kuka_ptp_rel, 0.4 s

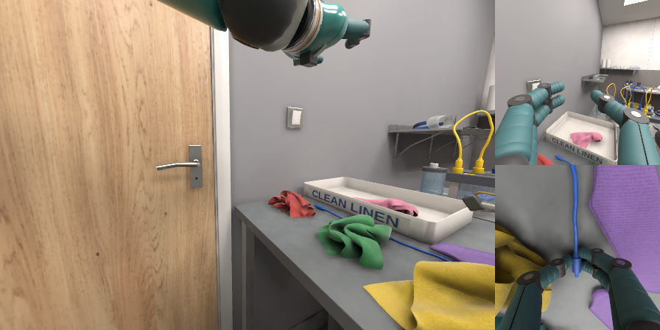R joints 105 62 -125 78 -60 54 -108, 527 -352 16, -1 0 -100, 63 -78 0, 7, tips 0 -15 145, 12 9 146, -12 11 146. L joints 123 47 -104 115 -7 -66 -144, 571 -51 419, 87 -45 20, -45 -89 -1, 39, tips 0 29 145, 12 -27 147, -12 -27 147. Torso joints 479. Base. Camera 197 23 244, 96 24 -14, 24 -97 0

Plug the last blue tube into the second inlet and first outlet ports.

R: PTP_REL {A1 0.70, A2 0.45, A3 0.06, A4 0.40, A5 -0.05, A6 0.61, A7 0.10}
R: GRIP(0.0)
R: SET_thumb({thumb_x 0.0, thumb_y 3.8, thumb_z -3.1})
R: SET_index({index_x 0.0, index_y -3.7, index_z -2.1})
R: SET_middle({middle_x 0.0, middle_y -3.2, middle_z -2.1})
L: PTP_REL {A1 -0.21, A2 -0.28, A3 -0.04, A4 0.17, A5 -0.05, A6 -0.11, A7 0.02}
L: GRIP(39.0)
